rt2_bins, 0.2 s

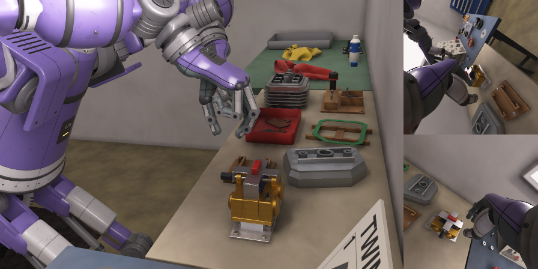R 518 -214 193, 3 0 -100, 100 -5 3, 26, tips 15 26 125, 24 68 126, 6 67 125, -10 41 65. L 483 -23 167, 50 -2 -86, 5 100 0, 13, tips 15 -27 124, 15 -66 125, 6 -43 74, -10 -40 66. Base. Camera 664 -815 431, -28 88 -37, 96 28 -7

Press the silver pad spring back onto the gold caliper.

0 111 114 137 128 128 128 185 128 128 128 128 128 128 128 128 128 128 128 128 128 128 128 128 128 128 219 128 128 128 128 128 128 128 128 128 128 128 128 128 128 128
